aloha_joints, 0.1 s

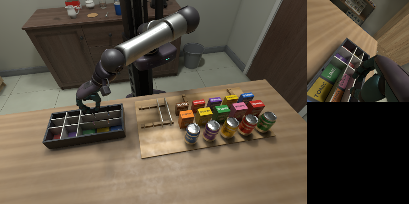R joints -6 61 -83 88 36 51 40, 401 -435 112, -2 -5 -100, -34 -94 5, 19, tips 15 30 125, 23 63 126, 6 64 126, -10 40 63, -22 39 56. Torso joints 560. Base. Camera 905 -419 623, -59 31 -74, 49 87 -3
[-0.097, 1.059, -1.446, 1.540, 0.621, 0.899, 0.704, 0.20, 0.015, 0.030, 0.125, 0.023, 0.063, 0.126, 0.006, 0.064, 0.126, -0.010, 0.040, 0.063, -0.022, 0.039, 0.056, 0.560, 0.000, 0.000, 0.000]

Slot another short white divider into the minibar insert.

[-0.290, 1.067, -1.507, 1.621, 0.606, 0.965, 0.789, 0.19, 0.015, 0.030, 0.125, 0.023, 0.064, 0.125, 0.006, 0.064, 0.125, -0.010, 0.040, 0.066, -0.021, 0.040, 0.058, 0.560, 0.000, 0.000, 0.000]
